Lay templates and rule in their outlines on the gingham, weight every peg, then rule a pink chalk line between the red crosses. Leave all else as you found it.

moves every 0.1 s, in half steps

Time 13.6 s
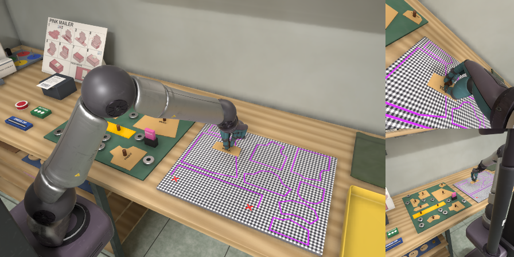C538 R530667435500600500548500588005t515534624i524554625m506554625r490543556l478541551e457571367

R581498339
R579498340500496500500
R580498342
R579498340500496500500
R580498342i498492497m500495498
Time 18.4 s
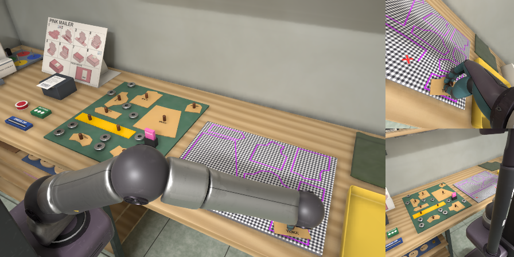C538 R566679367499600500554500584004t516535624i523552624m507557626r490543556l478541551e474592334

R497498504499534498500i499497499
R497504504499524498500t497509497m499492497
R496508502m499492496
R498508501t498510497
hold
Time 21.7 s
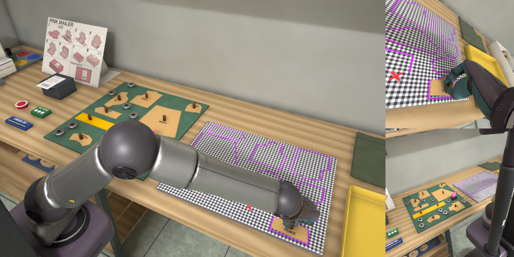C538 R565680368500600500579500561004t516534624i523549623m506558626r490543556l478541551e469584341

R497504499t500495500i501508501m500506500
Rt500491500i501515501m500509499r500499502l501498503
Rt500495501i501513502m500506500r500498506l500498505
Rt500498501r500499504l500499504
R497496499t500497500i500507501m500504500r500497504l500500502
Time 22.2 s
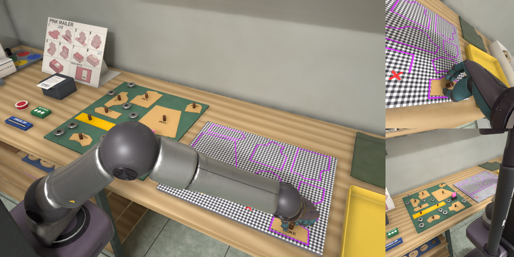C538 R565681368499600500579500561024t515526624i524565625m506566625r490541560l478540555e470584341

R496486500t500497500r500498504l501500502
R493472504
R484444517500504500500t500499500
R466418535500508500500r500501502l500500502
R440400563500514500500
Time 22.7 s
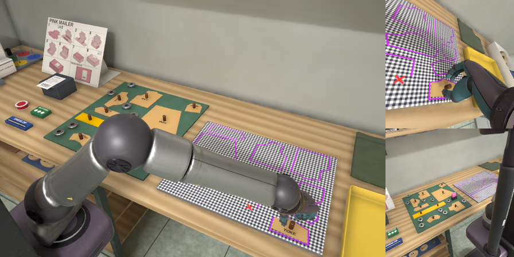C538 R563674369499600500580500559031t515524624i524569625m506570625r490539565l479539557e466580343

R413398590500518500500l500500502
R393414612500522500500
R380438622500526500500
R373464626500528500500
R370482625500528500500
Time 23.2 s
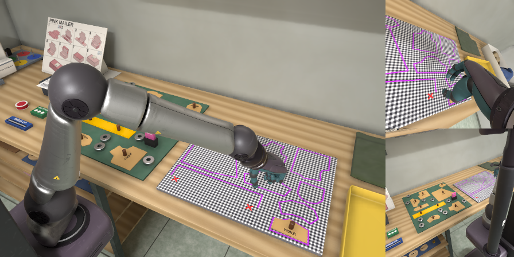C538 R544659390500600500588500547031t515524624i524569625m506570625r490540566l478539559e445564359

R368492622500528500500
R370496616500528500500e399472562
R370496612500528500500e405478547
R372498606500528500500
R368498604502528499500
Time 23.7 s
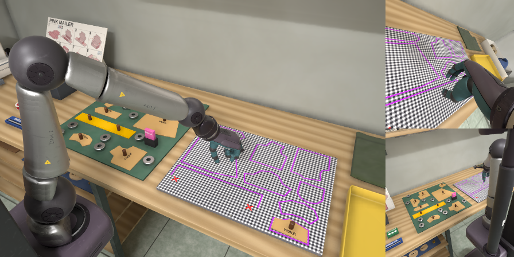C538 R518658413499600499596501529031t515524624i524569625m506570625r490540566l478539559e426558372

R364498604502528499500
R359498602502528499500
R355498599500528500500
R352498594500530500500
R350498588500530500500
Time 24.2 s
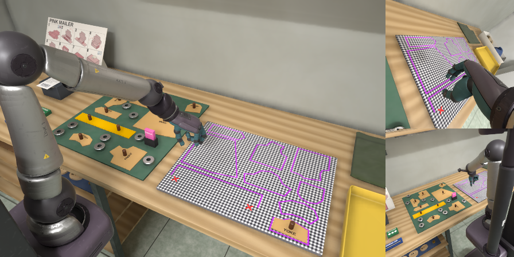C538 R491658434499600499599501511031t515524624i524569625m506570625r490540566l478539559e415557373

R346498581502530499500
R343498576502528499500
R339498571500528500500
R337498568500528500500
R334498562500530500500
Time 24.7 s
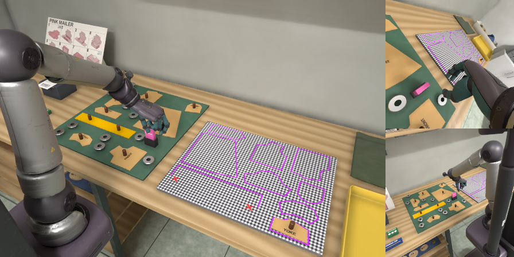C538 R460658449500600500600500491031t515524624i524569625m506570625r490540566l478539559e412557378

R333500559501530502500
R330500554501528502500
R326500551499528503500
R325500547499528503500
R325500543499528503500
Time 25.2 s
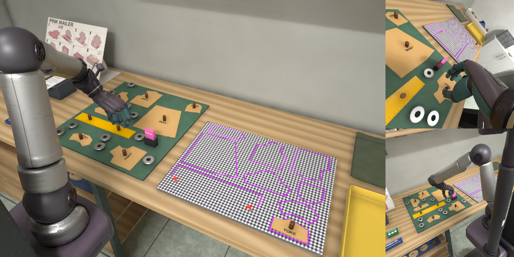C538 R427658461500600500596500471031t515524624i524569625m506570625r490540566l478539559e407560391

R324504541501528502500
R326512537500528500500
R340530533500526500500
R360552528498522501500
R397568518499516503500
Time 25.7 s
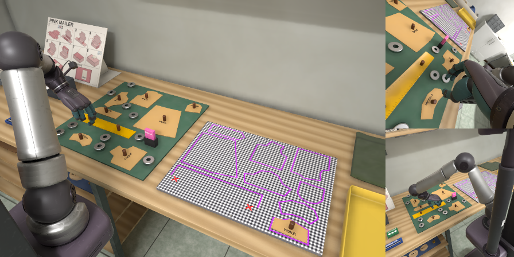C538 R394661469501600500589499454031t515524624i524569625m506570625r490540566l478539559e397569407

R434574511501510502500e470544557
R466562504501506502500
R485542501
R495522498
hold
